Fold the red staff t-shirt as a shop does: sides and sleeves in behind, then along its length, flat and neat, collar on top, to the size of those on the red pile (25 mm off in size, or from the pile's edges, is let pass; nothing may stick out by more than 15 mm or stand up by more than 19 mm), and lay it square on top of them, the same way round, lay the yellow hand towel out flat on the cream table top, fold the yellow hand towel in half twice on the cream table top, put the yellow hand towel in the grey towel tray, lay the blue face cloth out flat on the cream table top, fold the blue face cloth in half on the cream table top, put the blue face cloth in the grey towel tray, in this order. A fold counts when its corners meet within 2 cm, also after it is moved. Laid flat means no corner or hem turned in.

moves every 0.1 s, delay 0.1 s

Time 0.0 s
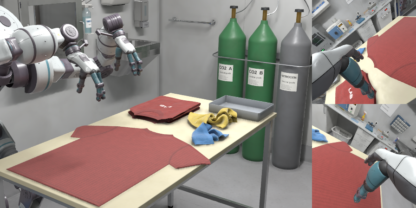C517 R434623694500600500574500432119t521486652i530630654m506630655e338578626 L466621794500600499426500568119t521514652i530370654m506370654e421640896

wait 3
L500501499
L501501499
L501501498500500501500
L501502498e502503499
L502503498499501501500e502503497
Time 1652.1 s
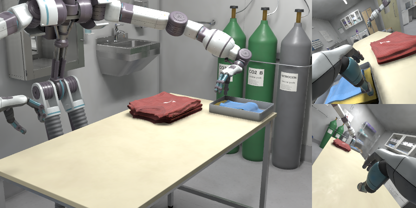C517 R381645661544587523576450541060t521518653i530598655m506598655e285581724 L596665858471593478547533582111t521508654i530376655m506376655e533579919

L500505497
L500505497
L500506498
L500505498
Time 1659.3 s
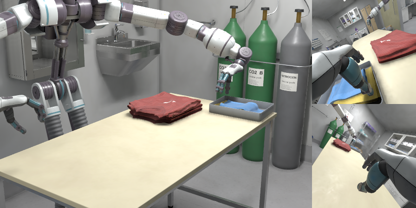C517 R381645661544587523576450541060t521518653i530598655m506598655e285581724 L598664857474595481548530583111t521508653i530376655m506376655e533578919

L505497498502500497500
L505498499502500498500
L504499499502500498500
L505498498502500497500
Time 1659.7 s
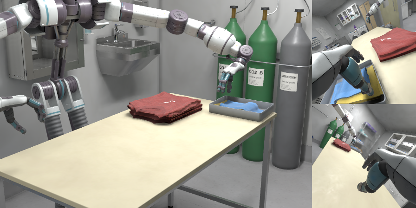C517 R381645661544587523576450541060t521518653i530598655m506598655e285581724 L601663857478596484549525584111t521508653i530376655m506376655e534576918

L505498498502500497500
L505498498502500497500
L505498499502500498500
L505498498501500498500
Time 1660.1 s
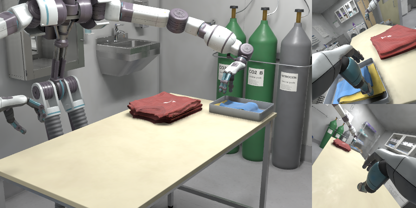C517 R381645661544587523576450541060t521518653i530598655m506598655e285581724 L603662856482597486550521584111t521508653i530376655m506376655e534575917

L505499498502500497500
L505500498502500497500
L505500499502500497500
L505500499
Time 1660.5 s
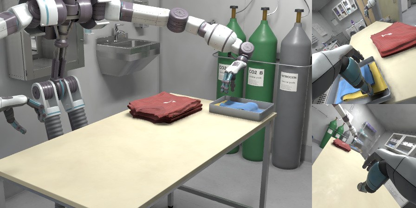C517 R381645661544587523576450541060t521518653i530598655m506598655e285581724 L605662856485598489550517585111t521508653i530376655m506376655e534574916

L505500498501501498500
L505501498502501497500
L505501499502500497500
L505501500502500497500
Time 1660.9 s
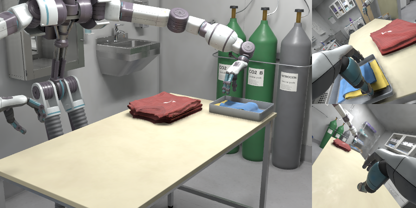C517 R381645661544587523576450541060t521518653i530598655m506598655e285581724 L608662855489599492552513585111t521508653i530376655m506376655e534573914

L505502500
L505501499501500498500
L505502498502500497500
L505502498502500497500
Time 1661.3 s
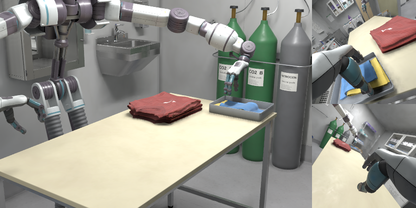C517 R381645661544587523576450541060t521518653i530598655m506598655e285581724 L610663855493600494552509585111t521508653i530376655m506376655e535573912

L505502499501500498500
L505502499501500498500
L505502499501500497500
L505501500501500497500
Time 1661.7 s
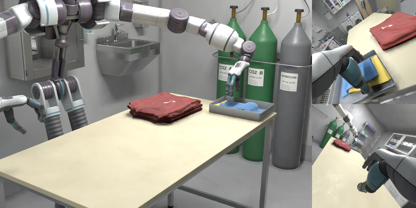C517 R381645661544587523576450541060t521518653i530598655m506598655e285581724 L612664854496600496552506585111t521508653i530376655m506376655e535574910

L504501500501500498500
hold
hold
hold
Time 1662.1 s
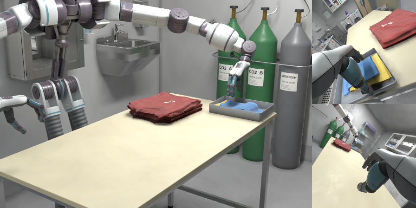C517 R381645661544587523576450541060t521518653i530598655m506598655e285581724 L614664854498600497552504585111t521508653i530376655m506376655e535573909

hold
L498500500500500501500
L496500500499500501500
L495500500499500502500
L495500501499500502500
L495500499498500502500
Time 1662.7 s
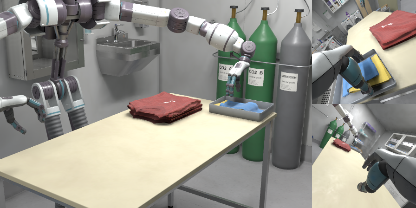C517 R381645661544587523576450541060t521518653i530598655m506598655e285581724 L612664854497600496552505585111t521508653i530376655m506376655e535573911

L495500499498500502500
L494500499498500502500
L494500500498500502500
L495499501498500502500
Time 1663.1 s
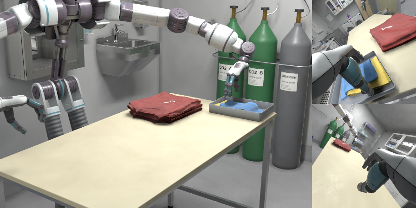C517 R381645661544587523576450541060t521518653i530598655m506598655e285581724 L610664854494600493552509585111t521508653i530376655m506376655e534573913

L495500500499500502500
L495500500499500502500
L495500500498500502500
L495500500498500502500
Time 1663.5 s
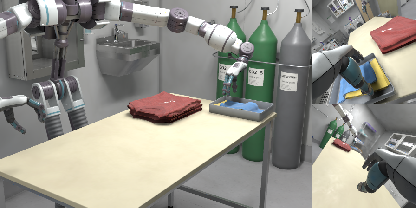C517 R381645661544587523576450541060t521518653i530598655m506598655e285581724 L607664854491599491552512585111t521508653i530376655m506376655e534573915

L494500500498500503500
L494500500
L495500500498500502500
L495499500498500502500
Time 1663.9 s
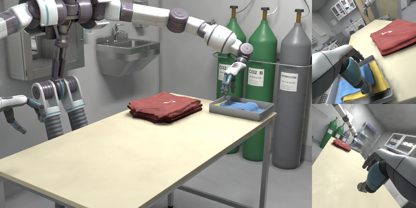C517 R381645661544587523576450541060t521518653i530598655m506598655e285581724 L605664854488599489551516584111t521508653i530376655m506376655e534574917

L495500502499500503500
L495500502499500503500
L495501501498499503500
L495501501498499503500
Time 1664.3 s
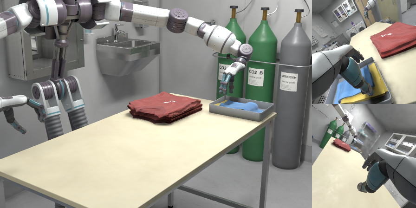C517 R381645661544587523576450541060t521518653i530598655m506598655e285581724 L603664854484598486551520584111t521508653i530376655m506376655e534575918

L495501502498500503500
L495500502498501503500
L496501503498500503500
L496502503499500503500
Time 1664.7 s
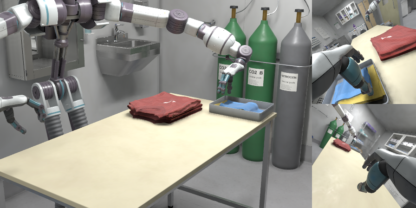C517 R381645661544587523576450541060t521518653i530598655m506598655e285581724 L600664855479596483549525583111t521508653i530376655m506376655e533576919

L496503503499500503500
L496503502499500503500
L496504503499500503500
L496503502499501504500
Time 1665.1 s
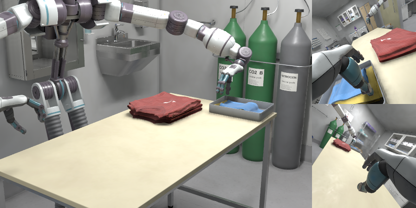C517 R381645661544587523576450541060t521518653i530598655m506598655e285581724 L598665856476595482548528583111t521508653i530376655m506376655e533578919

L496503502499501504500
L497503502
L498502501500500501500
L498501501500500501500
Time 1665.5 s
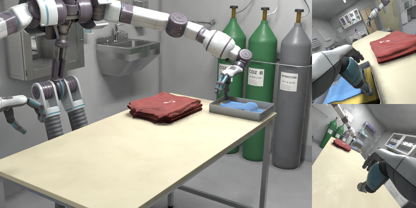C517 R381645661544587523576450541060t521518653i530598655m506598655e285581724 L597666857471594480548532582111t521508653i530376655m506376655e533581917

L499501500
hold
hold
hold
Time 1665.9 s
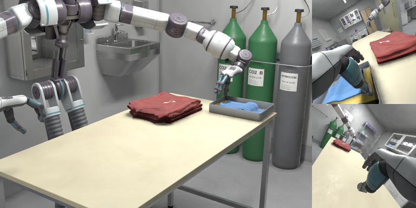C517 R381645661544587523576450541060t521518653i530598655m506598655e285581724 L596666857470594480547532582111t521508653i530376655m506376655e533581916

L500501500
L500503501
L500505501
L500506501
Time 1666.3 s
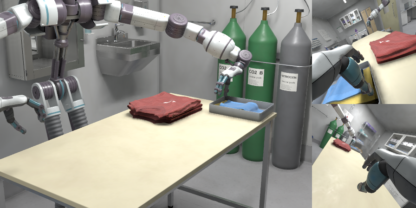C517 R381645661544587523576450541060t521518653i530598655m506598655e285581724 L596668857470593480547532582111t521508653i530376655m506376655e533582916

L500506500
L500506500
L499506500
L499506501
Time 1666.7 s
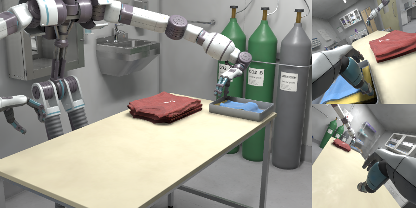C517 R381645661544587523576450541060t521518653i530598655m506598655e285581724 L596670857470593480547532582111t521508653i530376655m506376655e532584914

L500505501
L500503500
L500503499
L500503500
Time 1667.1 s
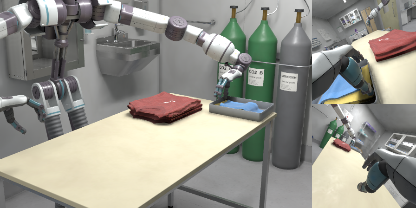C517 R381645661544587523576450541060t521518653i530598655m506598655e285581724 L596672857470593480547532582111t521508653i530376655m506376655e532585913

L500504500
L500503500
L500504500
L500504501
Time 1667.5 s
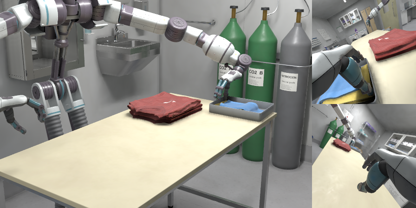C517 R381645661544587523576450541060t521518653i530598655m506598655e285581724 L596673857470593480547532582111t521508653i530376655m506376655e532587912

L500505500
L500505500
L500505500
L500504500
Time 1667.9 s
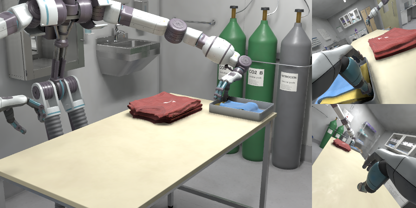C517 R381645661544587523576450541060t521518653i530598655m506598655e285581724 L596675858470594480547532582111t521508653i530376655m506376655e531589910

L500504500
L500504500
L500504500t500501500
L500504500
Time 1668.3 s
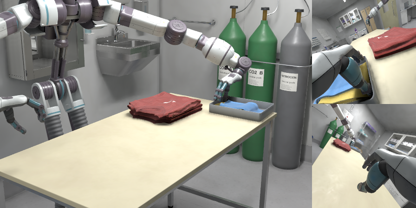C517 R381645661544587523576450541060t521518653i530598655m506598655e285581724 L596677857471594481547532582111t521508653i530376655m506376655e531590908

L500504500
L500500500
hold
Lt500502499
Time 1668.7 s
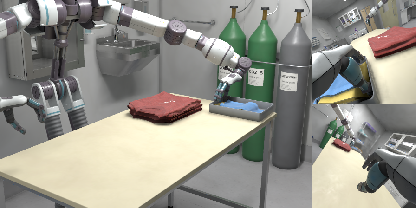C517 R381645661544587523576450541060t521518653i530598655m506598655e285581724 L596677857471594481547532582111t521507654i530376655m506376655e531591908

hold
hold
hold
L500501500t501502500
hold
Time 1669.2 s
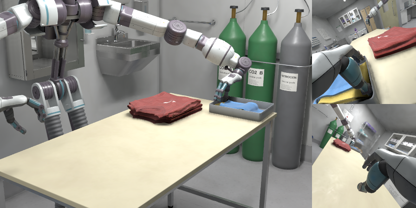C517 R381645661544587523576450541060t521518653i530598655m506598655e285581724 L596677857471594481547532582111t521508653i530376655m506376655e531591908

L500502500499500501500
L500503500
hold
L500502500t499501499
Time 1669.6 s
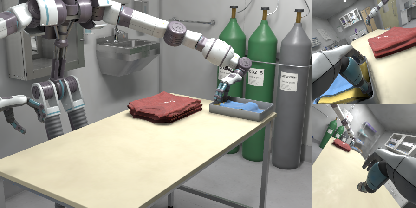C517 R381645661544587523576450541060t521518653i530598655m506598655e285581724 L596677857470593480547532582112t522509653i530376655m506376655e530593905

hold
hold
hold
hold
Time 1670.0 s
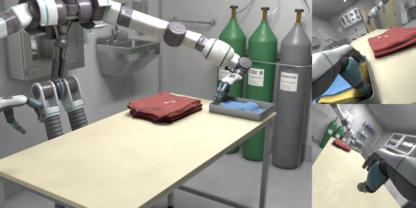C517 R381645661544587523576450541060t521518653i530598655m506598655e285581724 L596678857470594481547532582112t522509653i530376655m506376655e530593905

hold
Lt498501500
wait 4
Lt498500500
hold
hold
Lt497501500
hold
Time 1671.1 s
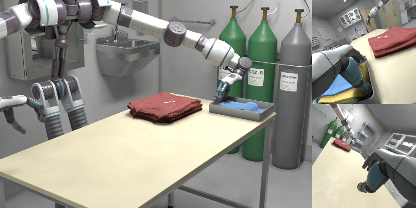C517 R381645661544587523576450541060t521518653i530598655m506598655e285581724 L596678857470594481547532582111t522508653i530376655m506376655e530593905

hold
hold
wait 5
Lt497501499
hold
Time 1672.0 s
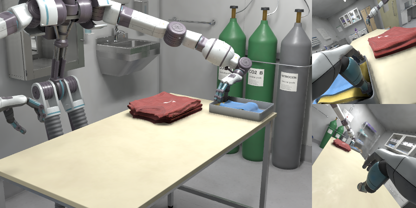C517 R381645661544587523576450541060t521518653i530598655m506598655e285581724 L596678857470594481547532582111t521508653i530376655m506376655e530593905

hold
Lt498501499
hold
hold
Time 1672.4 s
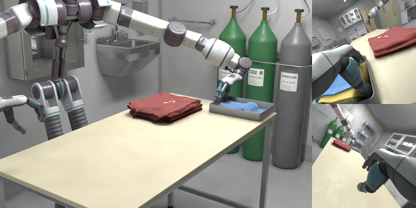C517 R381645661544587523576450541060t521518653i530598655m506598655e285581724 L596678857470594481547532582112t521509653i530376655m506376655e530593905

L499500499
L499498499
L500497500t499500501
L500496501
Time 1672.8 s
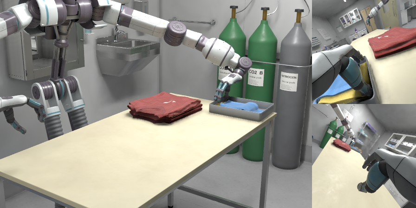C517 R381645661544587523576450541060t521518653i530598655m506598655e285581724 L596677857470593480547532582113t520509653i530376655m506376655e531592906

L500494500499500500500
L500493500t500499500
L500493500
L500494500t501499500
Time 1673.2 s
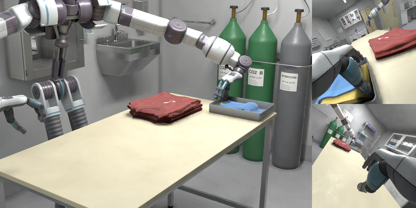C517 R381645661544587523576450541060t521518653i530598655m506598655e285581724 L596674857470593480547533582112t520508653i530376655m506376655e531589909

L500496500t501500500
L500497500
L500494500
L501491500
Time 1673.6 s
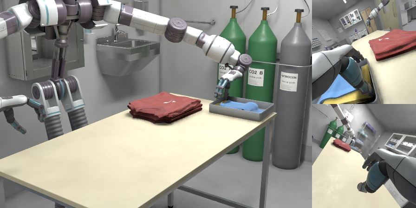C517 R381645661544587523576450541060t521518653i530598655m506598655e285581724 L596672857470593480547533582112t521508653i530376655m506376655e532588911

L501489501
L500488501
L501488501
L501491500
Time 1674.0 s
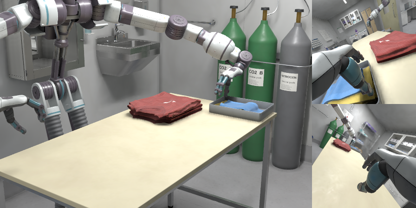C517 R381645661544587523576450541060t521518653i530598655m506598655e285581724 L597667858470593480547533582112t521508653i530376655m506376655e532584915

L501495500
hold
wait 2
L500499500
L502498499501500499500
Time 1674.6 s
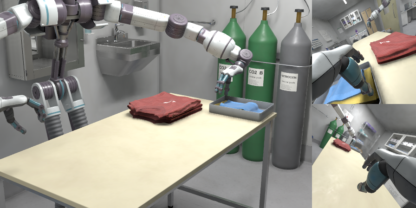C517 R381645661544587523576450541060t521518653i530598655m506598655e285581724 L597666858470593480547533582112t521508653i530376655m506376655e533582916

L503498499502500498500
L504498499502500497500
L505497499501499497500
L505496499501499497500
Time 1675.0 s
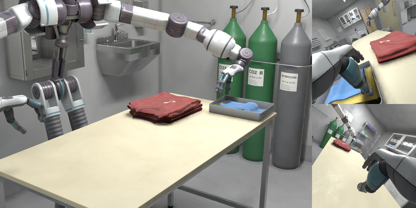C517 R381645661544587523576450541060t521518653i530598655m506598655e285581724 L598665857473594482548530583112t521508653i530376655m506376655e533581916

L504497499502500497500
L504497498502500497500
L505497498502500497500
L505498499502500497500
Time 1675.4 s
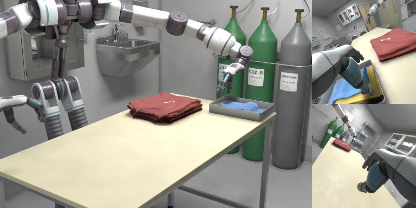C517 R381645661544587523576450541060t521518653i530598655m506598655e285581724 L600663857477596484549526583112t521508653i530376655m506376655e533578917

L504498499501500497500
L504498499501500497500
L505498499502500497500
L505498499502500497500
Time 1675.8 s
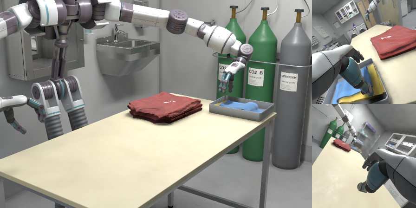C517 R381645661544587523576450541060t521518653i530598655m506598655e285581724 L602662856481597486550522584112t521508653i530376655m506376655e534576918

L505498498502500497500
L506499498502500497500
L505500498502500497500
L505501499
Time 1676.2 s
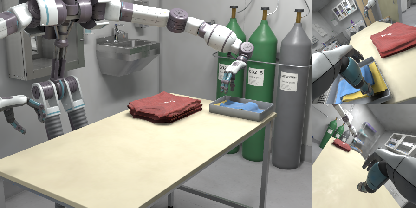C517 R381645661544587523576450541060t521518653i530598655m506598655e285581724 L605662856485598489550517585112t521508653i530376655m506376655e534574917

L505501500501500498500
L505502499502500497500
L505501498502500497500
L505501499501500497500
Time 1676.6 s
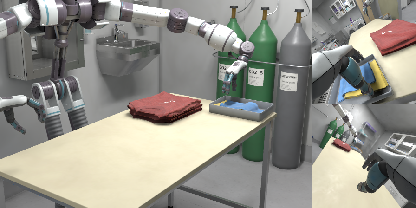C517 R381645661544587523576450541060t521518653i530598655m506598655e285581724 L607662856489599491551513585112t521508653i530376655m506376655e534574916

L505501499501500497500
L505501499502500498500
L505501499502501498500
L505502499501501498500
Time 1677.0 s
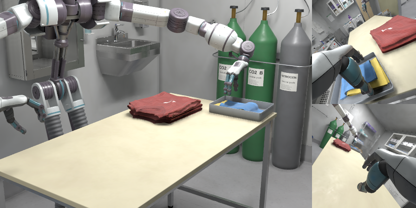C517 R381645661544587523576450541060t521518653i530598655m506598655e285581724 L610663855493600494551509585112t521508653i530376655m506376655e534574914

L505502499501500497500
L505502499502500497500
L505501499
L504502499501500498500
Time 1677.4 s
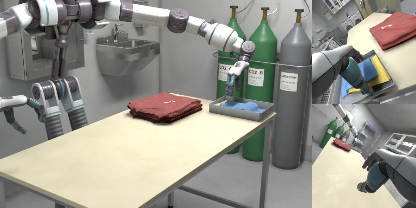C517 R381645661544587523576450541060t521518653i530598655m506598655e285581724 L612664855496600496552505585112t521508653i530376655m506376655e534574912

L503502499
hold
hold
hold
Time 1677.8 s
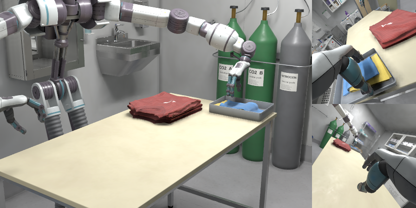C517 R381645661544587523576450541060t521518653i530598655m506598655e285581724 L613664855498600497552504585112t521508653i530376655m506376655e535574910

hold
L498500500500500501500
L496500499499500502500
L495500499498500502500
L495500500498500502500
L495500500498500502500
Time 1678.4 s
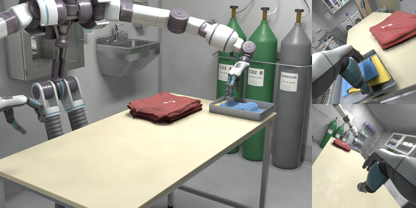C517 R381645661544587523576450541060t521518653i530598655m506598655e285581724 L612664854496600495552506585112t521508653i530376655m506376655e534574911

L494500499498500502500
L494500499499500502500
L495500500499500502500
L495500500498500502500
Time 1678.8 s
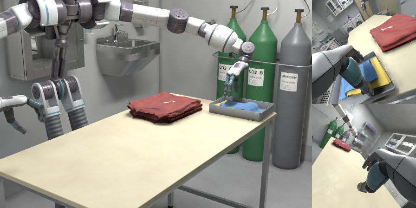C517 R381645661544587523576450541060t521518653i530598655m506598655e285581724 L609664854493600493552510585112t521508653i530376655m506376655e534574913

L494500500498499502500
L494500500498499503500
L495500500498500503500
L495501499498501502500
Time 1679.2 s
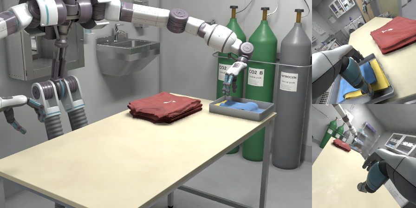C517 R381645661544587523576450541060t521518653i530598655m506598655e285581724 L607664854490599490551514585112t521508653i530376655m506376655e534575916

L495500499498500502500
L495499500498500502500
L494500501498500502500
L495500501498500503500
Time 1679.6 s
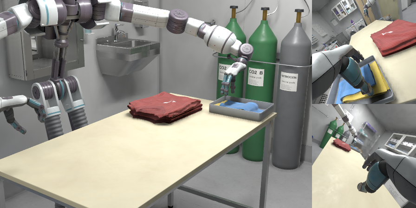C517 R381645661544587523576450541060t521518653i530598655m506598655e285581724 L605664854487598488551518584112t521508653i530376655m506376655e534576917

L495500501498500503500
L495500501498500503500
L495501502499500503500
L495501502499500504500
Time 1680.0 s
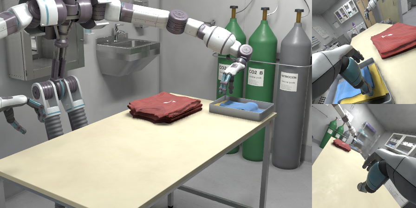C517 R381645661544587523576450541060t521518653i530598655m506598655e285581724 L602664854483597485550522584112t521508653i530376655m506376655e533576918

L496502502498500504500
L496503502498500504500
L496503502499500503500
L496503502499500503500
